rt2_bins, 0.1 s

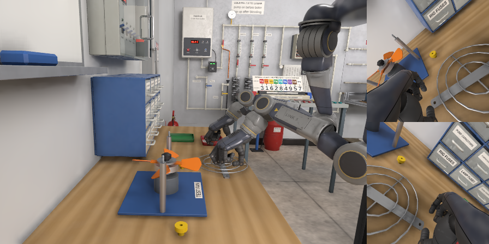R 380 -347 36, 0 0 -100, 100 1 0, 21, tips 17 22 106, 17 72 108, 6 44 75, -10 40 66, -22 39 60. L 377 -114 36, 0 0 -100, -100 -1 0, 20, tips 17 -23 106, 17 -72 107, 6 -43 74, -10 -40 66, -21 -39 60. Base. Camera 521 693 359, 1 -98 -21, -100 -1 2

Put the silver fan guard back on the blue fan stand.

0 128 129 128 128 128 128 200 128 128 128 128 128 128 128 128 128 128 128 128 128 128 128 128 129 128 128 128 128 201 128 128 128 128 128 128 128 128 128 128 128 128 128 128 128 128 128 128
